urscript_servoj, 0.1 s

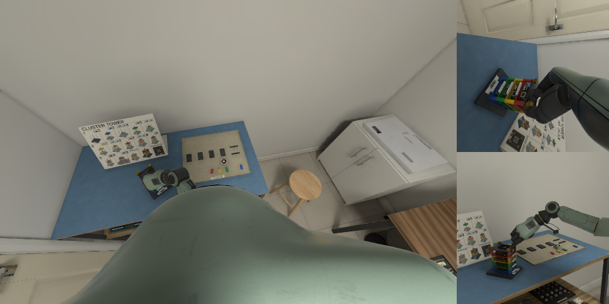R joints -25 -5 109 37 -61 -104, 499 305 156, 69 22 -69, -30 95 0, 2, tips 19 40 149, 21 69 150, 8 53 77, -13 50 69. Torso joints 826. Base. Camera 97 -14 941, 52 -11 -85, -20 -98 0
servoj([-0.4279, -0.0852, 1.9063, 0.6470, -1.0625, -1.8217])
rq_move(250)
set_thumb([0.019, 0.040, 0.149])
set_index([0.021, 0.069, 0.150])
set_middle([0.008, 0.053, 0.077])
set_ring([-0.013, 0.050, 0.069])
set_torso([0.826])
set_base([0.000, 0.000, 0.0000])

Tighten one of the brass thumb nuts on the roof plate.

servoj([-0.4706, -0.1061, 1.9252, 0.5569, -0.9895, -1.7153])
rq_move(255)
set_thumb([0.023, 0.071, 0.136])
set_index([0.027, 0.041, 0.137])
set_middle([0.008, 0.054, 0.076])
set_ring([-0.013, 0.051, 0.068])
set_base([0.000, 0.000, 0.0002])
